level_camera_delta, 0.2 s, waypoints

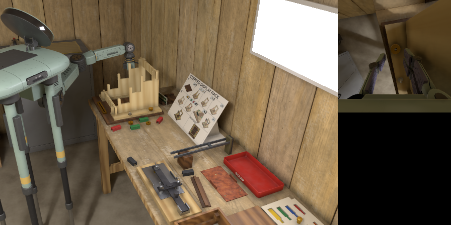R -231 954 2166, 7 99 -9, 26 -11 -96, 46. Base. Camera 1051, 2 48 88, 100 -4 0

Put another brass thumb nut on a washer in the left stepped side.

R464472500500484503500 B500500500
